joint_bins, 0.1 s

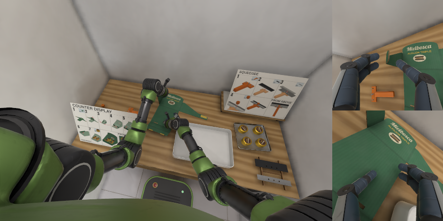R joints -31 11 68 28 -48 53, 592 77 32, 74 9 -66, 45 -79 41, 48, tips 0 -33 146, 12 32 147, -12 32 147. L joints -5 15 97 17 -82 61, 693 181 228, 72 26 -64, -17 -83 -53, 37, tips 0 28 145, 12 -26 147, -12 -27 146. Torso joints 751. Base. Head 12 58. Camera 99 13 922, 52 11 -85, 21 -98 0

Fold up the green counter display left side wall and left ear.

128 128 128 128 128 128 122 128 128 128 128 128 128 128 128 128 138 144 109 150 116 139 77 128 128 128 128 128 128 128 128 128 128 128 128 128 128 128
